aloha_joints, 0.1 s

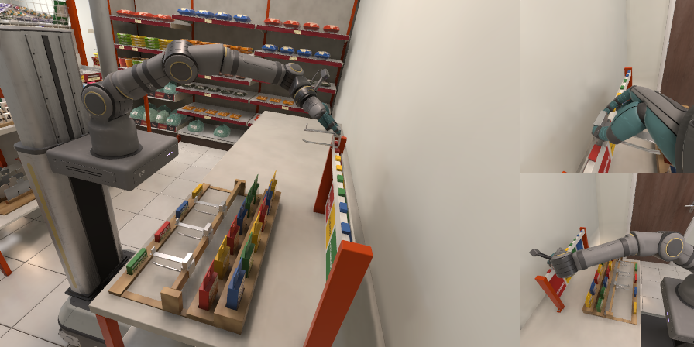R joints -4 54 32 50 92 -70 -27, 727 57 1112, 80 -1 -60, 0 -100 1, 14, tips 14 21 104, 14 57 105, 5 38 53. Torso joints 574. Base. Camera 650 -632 1313, -15 86 -48, 97 23 11
[-0.061, 0.939, 0.557, 0.866, 1.604, -1.215, -0.463, 0.18, 0.014, 0.021, 0.104, 0.014, 0.057, 0.105, 0.005, 0.038, 0.053, 0.574, 0.000, 0.000, 0.000]

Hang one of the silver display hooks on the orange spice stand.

[-0.101, 1.016, 0.555, 0.723, 1.612, -1.242, -0.551, 0.00, 0.015, 0.037, 0.099, 0.015, 0.041, 0.100, 0.005, 0.038, 0.053, 0.574, 0.000, 0.000, 0.000]
